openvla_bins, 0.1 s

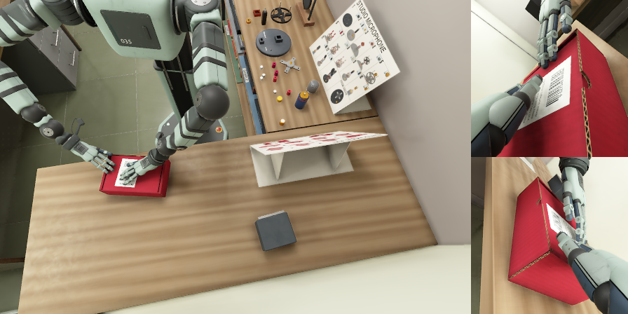R -547 13 965, 15 46 87, 83 43 -37, 25, tips 47 87 62, 22 120 82, 4 129 85, -15 121 82. L -366 61 945, -20 45 87, 87 -33 37, 24, tips 47 -87 63, 23 -120 81, 12 -127 87, -15 -121 83. Base. Camera 1754, 2 -36 -93

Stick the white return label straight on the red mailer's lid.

128 128 128 128 128 128 32 128 128 128 128 128 128 128 128 128 128 128 128 129 119 132 128 128 128 31 128 128 128 128 128 128 127 128 128 128 128 127 128 128 128
